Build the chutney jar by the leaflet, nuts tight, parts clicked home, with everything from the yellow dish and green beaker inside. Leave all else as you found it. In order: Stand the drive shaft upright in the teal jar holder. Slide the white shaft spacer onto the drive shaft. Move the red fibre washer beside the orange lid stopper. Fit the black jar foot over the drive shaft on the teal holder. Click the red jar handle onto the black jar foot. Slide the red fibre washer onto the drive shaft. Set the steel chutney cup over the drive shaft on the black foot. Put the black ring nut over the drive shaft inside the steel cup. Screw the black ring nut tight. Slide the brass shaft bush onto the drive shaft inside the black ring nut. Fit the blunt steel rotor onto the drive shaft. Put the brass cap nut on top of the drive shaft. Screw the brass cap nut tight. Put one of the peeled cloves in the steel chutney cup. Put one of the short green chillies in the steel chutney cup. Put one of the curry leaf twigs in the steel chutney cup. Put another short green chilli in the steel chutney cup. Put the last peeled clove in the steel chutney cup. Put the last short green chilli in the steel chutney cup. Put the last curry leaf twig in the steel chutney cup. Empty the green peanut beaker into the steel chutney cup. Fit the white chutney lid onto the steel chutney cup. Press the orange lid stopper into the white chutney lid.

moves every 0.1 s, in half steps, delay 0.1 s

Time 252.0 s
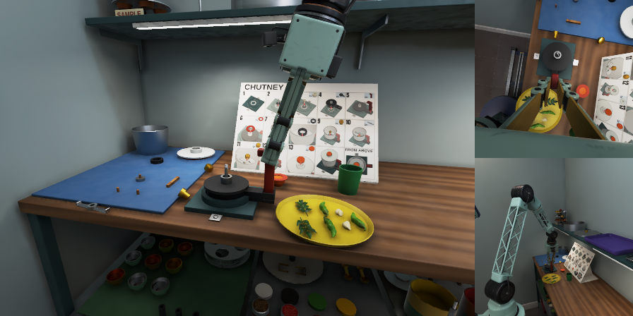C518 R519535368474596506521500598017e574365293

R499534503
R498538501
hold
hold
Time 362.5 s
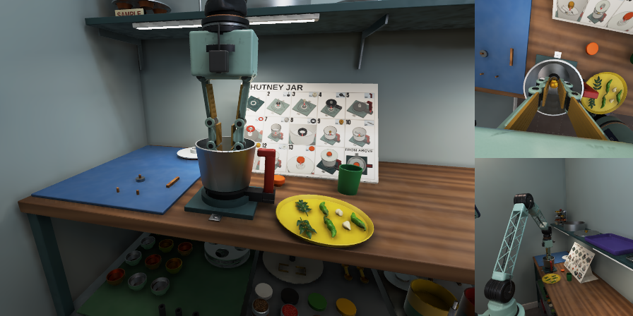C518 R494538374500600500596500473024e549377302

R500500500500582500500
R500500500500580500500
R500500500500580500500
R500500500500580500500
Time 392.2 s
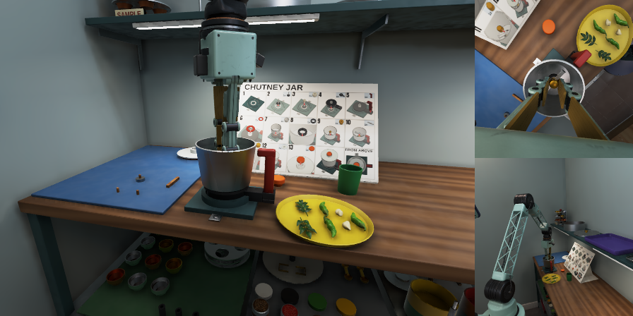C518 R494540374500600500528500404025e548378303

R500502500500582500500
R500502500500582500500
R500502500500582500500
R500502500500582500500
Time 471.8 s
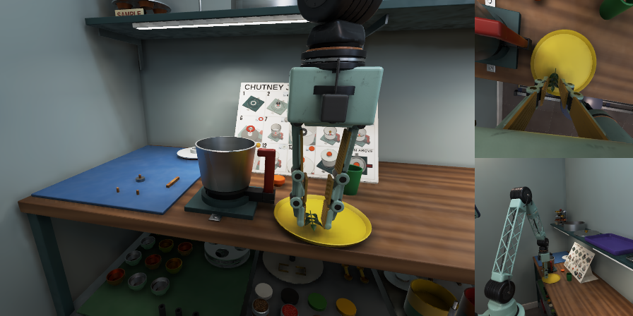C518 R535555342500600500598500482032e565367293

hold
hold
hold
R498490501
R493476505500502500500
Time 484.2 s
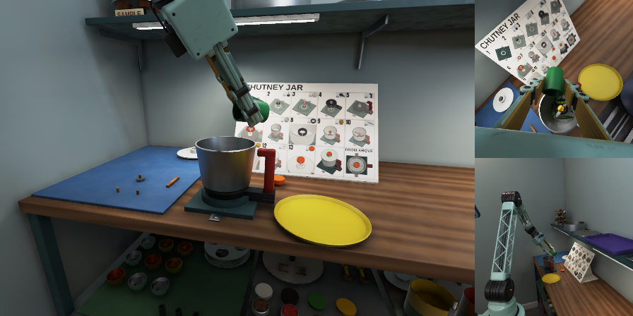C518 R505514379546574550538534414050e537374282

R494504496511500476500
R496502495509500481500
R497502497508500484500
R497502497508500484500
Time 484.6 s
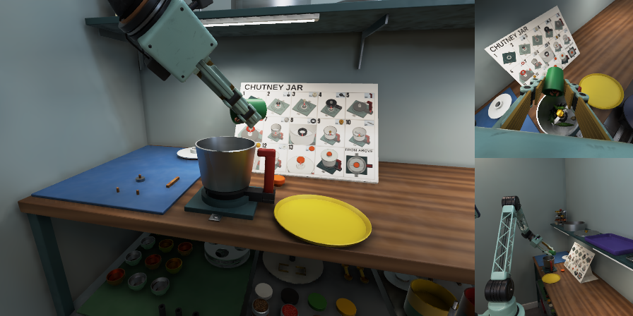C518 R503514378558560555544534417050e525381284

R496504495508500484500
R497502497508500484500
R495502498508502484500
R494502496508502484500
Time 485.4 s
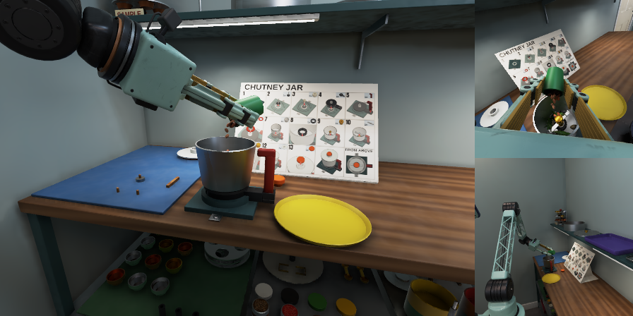C518 R501515377569539561551532421050e509393286

R494502496508500484500
R495502498508500484500
R495502498508500484500
R495502498508500484500
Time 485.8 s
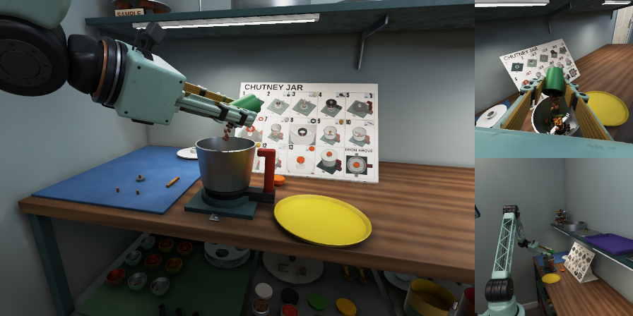C518 R500515376573527563555531422050e502400287

R495502498508500484500
R495502498508500484500
R494502496510500483500
R494502496509500485500
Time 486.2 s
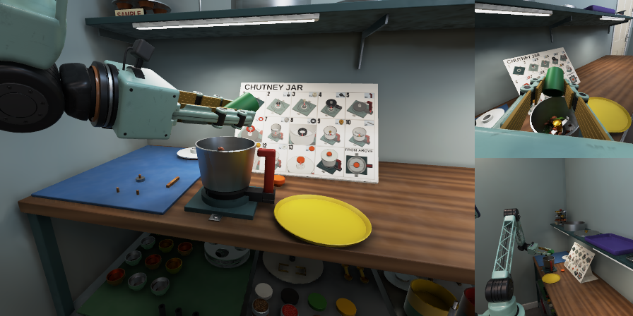C518 R499515376576515564559528424050e495407289

R495502498509500485500
R497502499507500486500
R496502500506500489500
R497500499503500492500
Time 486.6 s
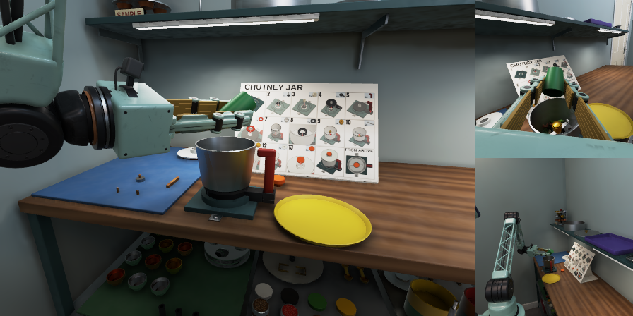C518 R498516375576503564562526426050e490414290

hold
hold
hold
hold
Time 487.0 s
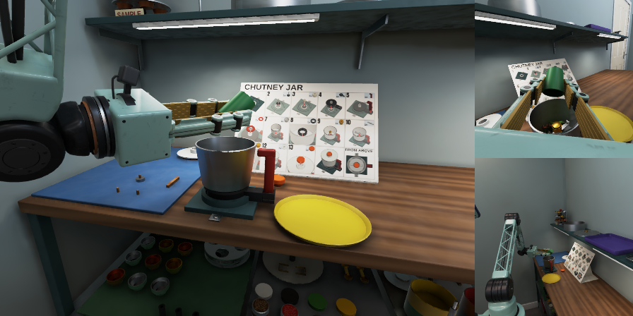C518 R497516375576499565563525426050e488416291

hold
hold
hold
R500502500502500499500
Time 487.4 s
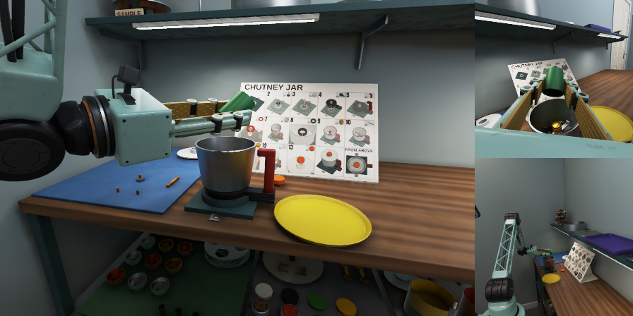C518 R497516375576499565563525426050e488416291

hold
R500500500
hold
hold
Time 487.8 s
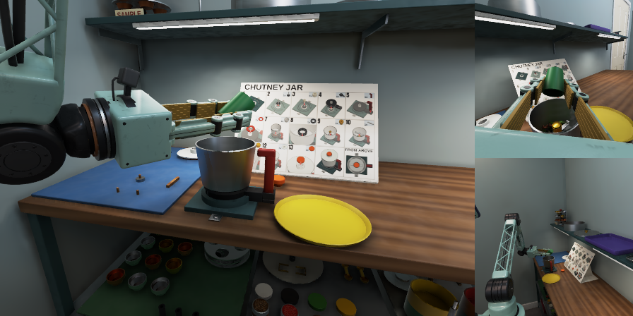C518 R497516375576498564563525426050e488417291

hold
hold
hold
hold
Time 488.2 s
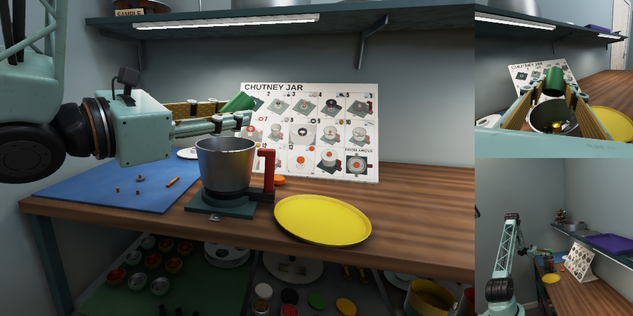C518 R497516375576499565563525426050e488417291

R502500499498500501500
R502500499497500503500
R504500500494500511500
R505500502492502516500
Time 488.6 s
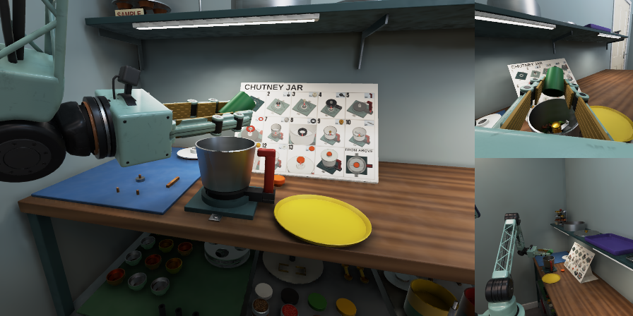C518 R498516375576501565562526426050e489415290

R509496505488502523500
R509496507486500528500
R512496503484498533500
R510496504482498536500
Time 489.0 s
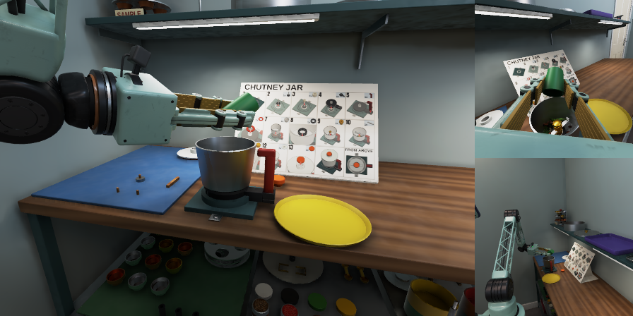C518 R500516376575519563557529423050e499403288

R510496504481500536500
R512496508481500536500
R511496506482500536500
R511496506482500536500
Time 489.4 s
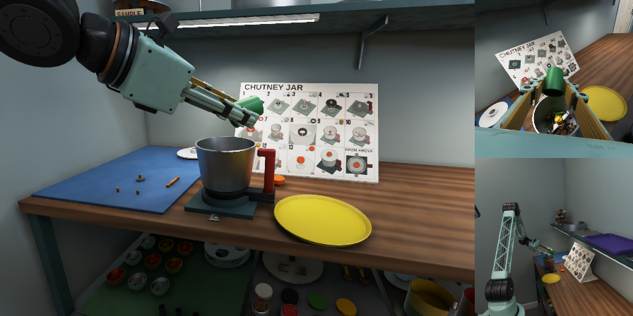C518 R502515377567544559549533420050e515388285

R511496506481500536500
R513496505481500536500
R513496505481498536500
R511496506482498536500
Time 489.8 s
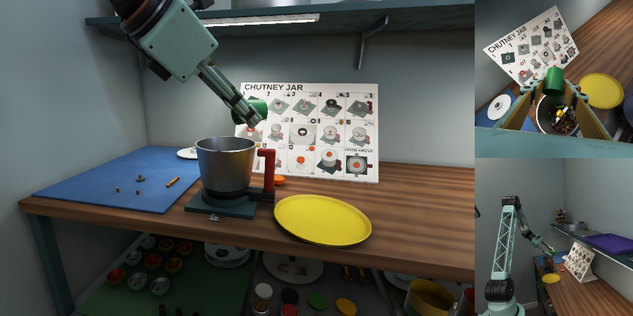C518 R504514378555564553541534416050e528379283

R511494506482500536500
R513494505482500536500
R513496505481500536500
R511496506482500536500
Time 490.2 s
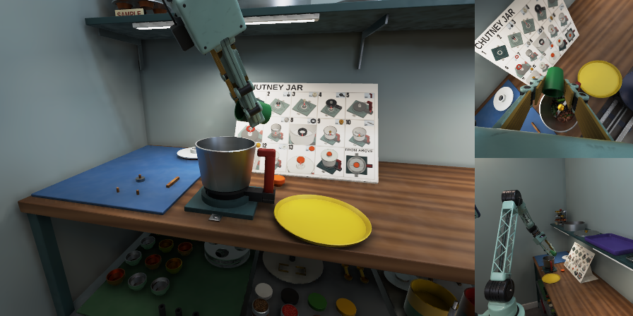C518 R507514379536582544533533412050e545370281

R511496506482500536500
R512496503482500536500
R514498503482500536500
R520498500482500536500
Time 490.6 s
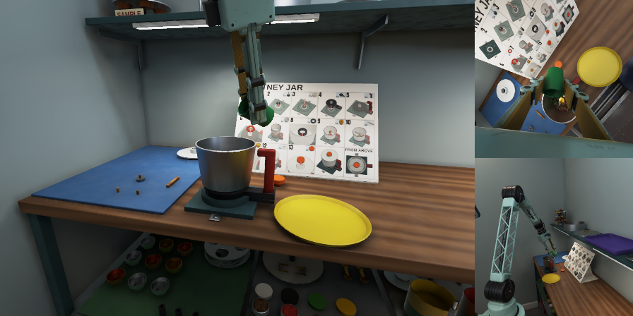C518 R509513380513593533525529408050e560364280

R538498493486502534500
R560498483488506533500
R581500475492510532500
R592502472493512529500
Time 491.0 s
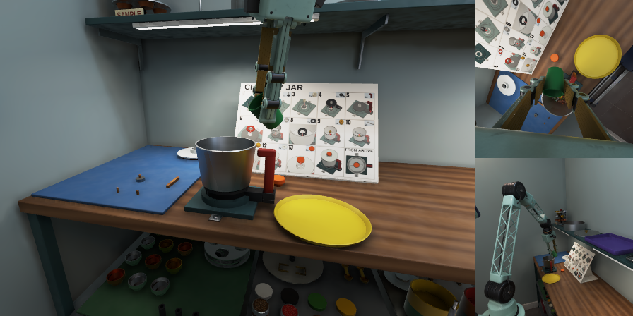C518 R519512379487596523514525404050e579358276

R590510477492512527500
R581520486492512523500
R572534496490510522500
R568544502490510522500
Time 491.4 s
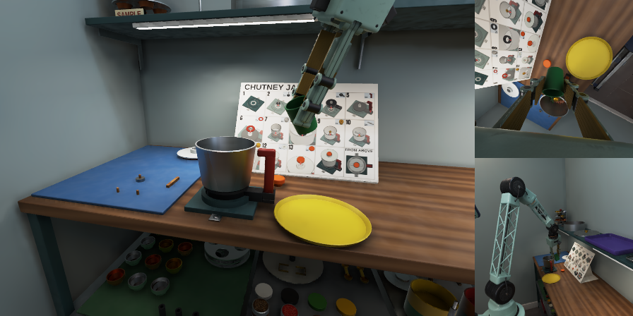C518 R536514375470593522502523403050e589356274

R566554513490510522500
R564562523491510521500
R564568527492510523500
R567574530491512525500
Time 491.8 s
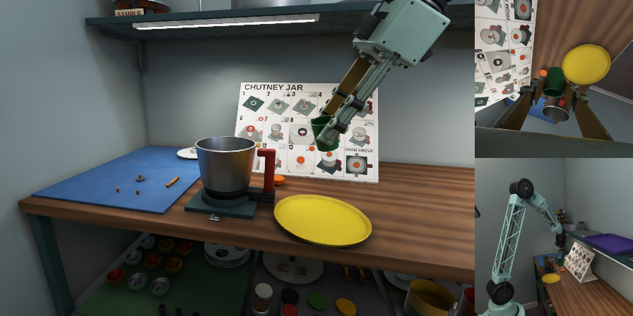C518 R551525377455588518491516402050e597360287

R570576531490512528500
R570576531490512528500
R564574529491512525500
R548566521494508518500
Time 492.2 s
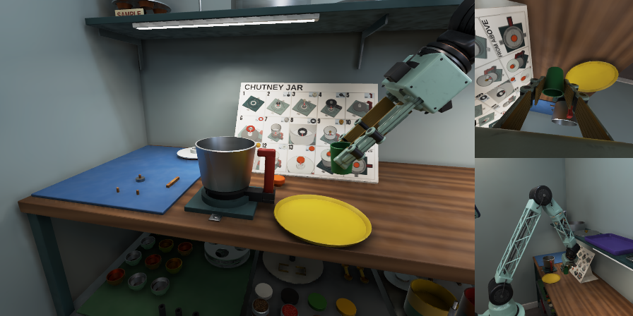C518 R567543384437576516480504402050e616377319

R527558513498506510500
R510540502
R502524499
R499510498
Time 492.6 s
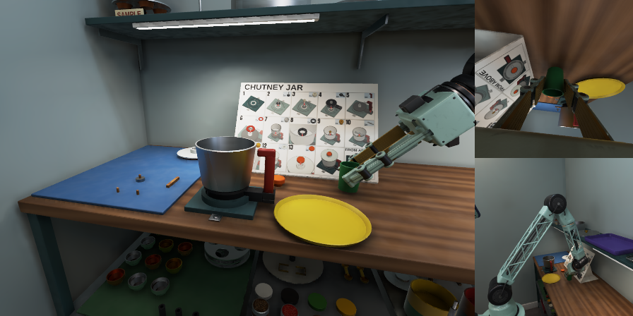C518 R573554387432571517476500403050e622385329

hold
hold
R500500500500500500515
hold
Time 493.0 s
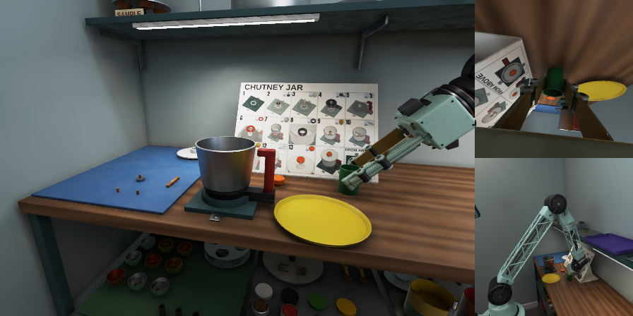C518 R572555387433572517476500403050e622385329

hold
hold
hold
hold
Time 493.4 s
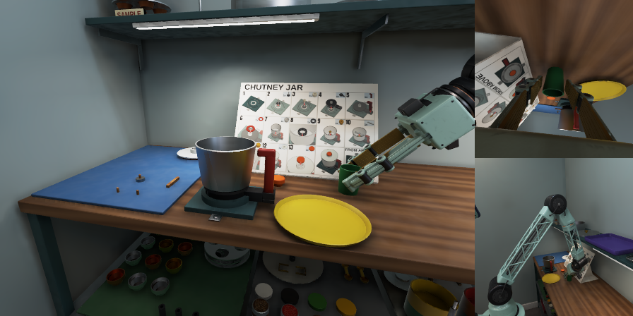C518 R572555387433572517476500403066e622385329

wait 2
R506492500
R512482497
R516466496501498497500
R513456495502498495490
R495446493505496491500
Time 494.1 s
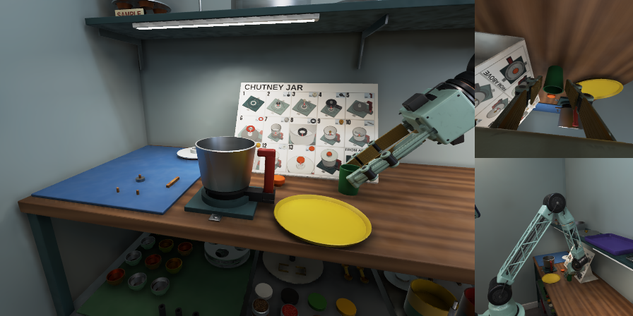C518 R575551386433572517476501403066e623382325

R474444496509494485500
R447444498513490479500
R426444501515488474500
R416452507515488474500
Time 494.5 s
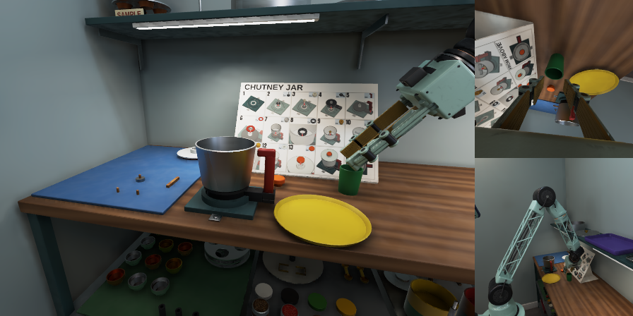C518 R570539385440578519481509402056e614371311

R416458512515488474500
R417470520513488475500
R416478522513488475500
R419486530514488477500
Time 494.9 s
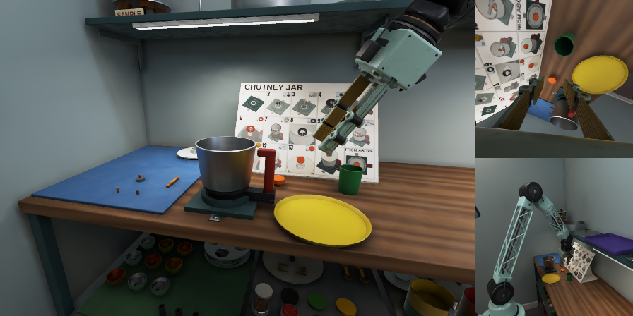C518 R552530388455586522494522403056e597364297

R422490531512488477500
R428496535511488480500
R430500536509490481500
R435500532507490482500
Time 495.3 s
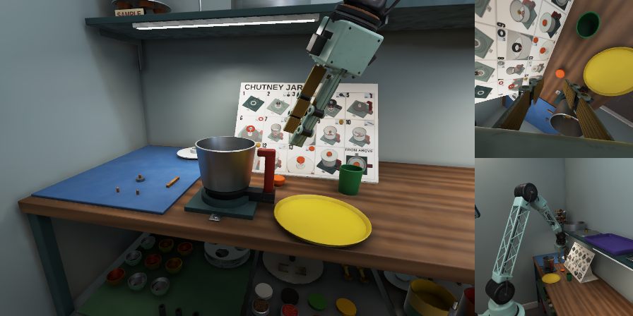C518 R533528396471592526509530405056e581365296

R435498532510490483500
R436500533510490483500
R432500535509488481500
R429500537509488479500
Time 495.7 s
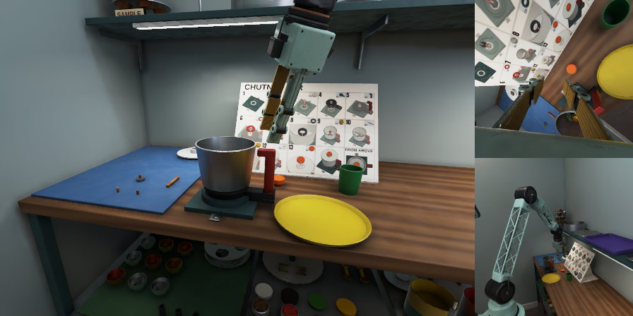C518 R521528402481594529520533408056e573368299

R420502542510488476500
R409500547510486472500
R402502550510484468500
R403502552510484468500
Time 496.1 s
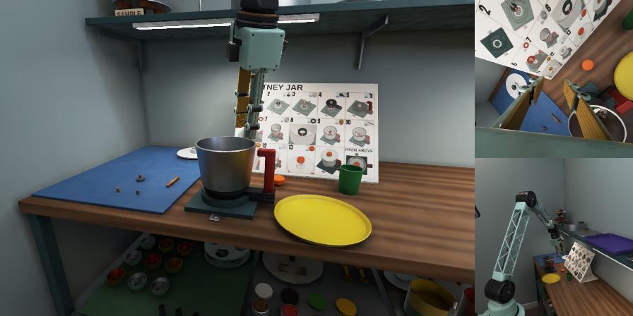C518 R503528411495595532535532412056e557376305

R404504556510484468500
R407506559508484468500
R411512561508484468500
R419514565508484468500
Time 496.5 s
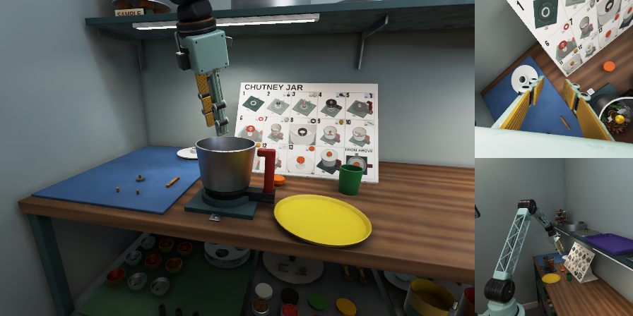C518 R482528423515592536552524418056e535391313

R428518567507486471500
R437522568506486474500
R444528567506486474500
R453536568505488476500
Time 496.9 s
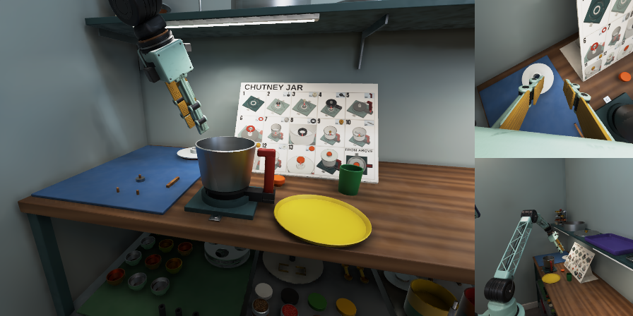C518 R465532439532586540566510425056e511420326

R464544565506490478500
R485550556506490482500
R497550545506492489500
R508544534504496494500
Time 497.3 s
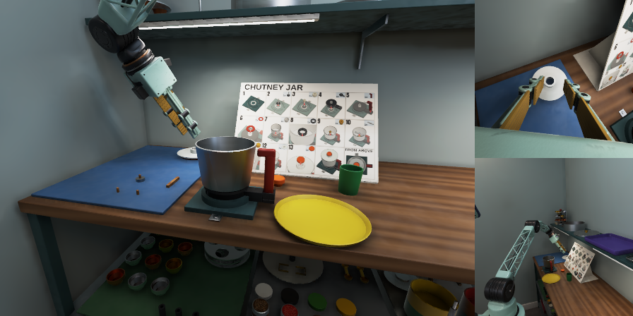C518 R458540450541581542571501429056e503439333

R509538522
R510526513
R508514508
R503508503
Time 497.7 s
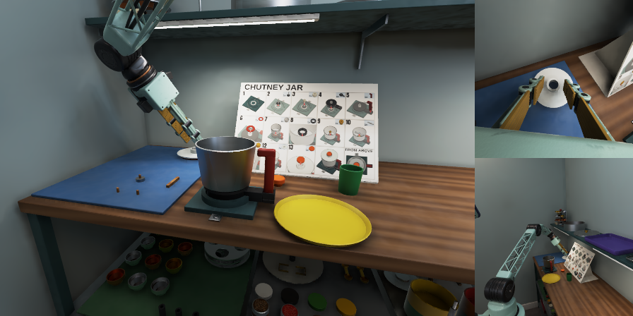C518 R460548455543579544572500430056e501446337

R502504499500498500500
R500500500
hold
hold
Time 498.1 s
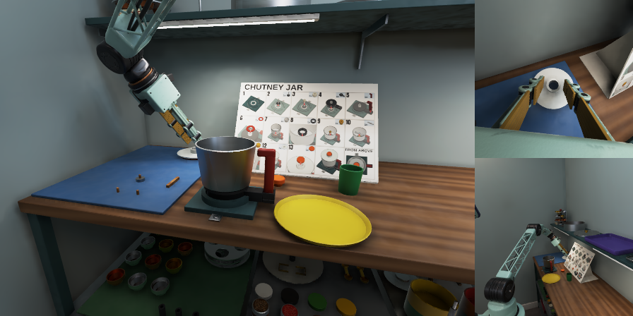C518 R460548455543579544572500431056e502446337

hold
R503508503
R509516505
R510524509
R510524509
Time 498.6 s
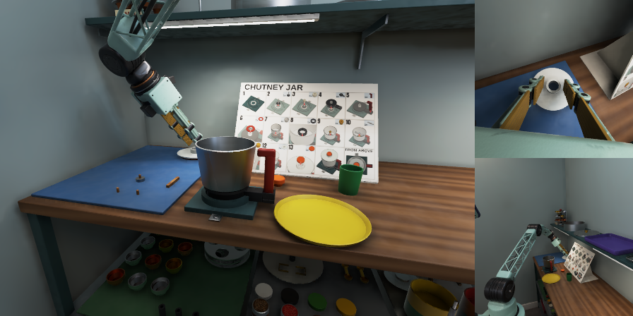C518 R461551457543579544572500431056e502447338

R508520508
R505510507
R502504504
hold
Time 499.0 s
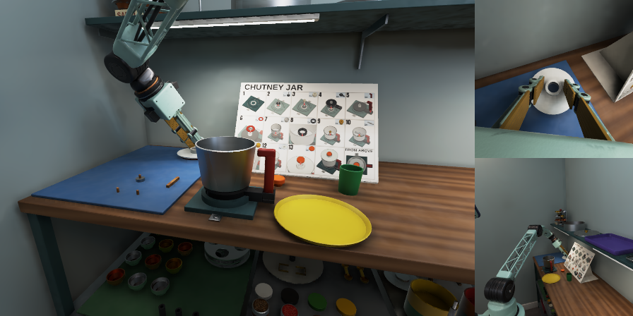C518 R463554458543579544572500431056e502448339

R499500498500500500478
hold
hold
hold
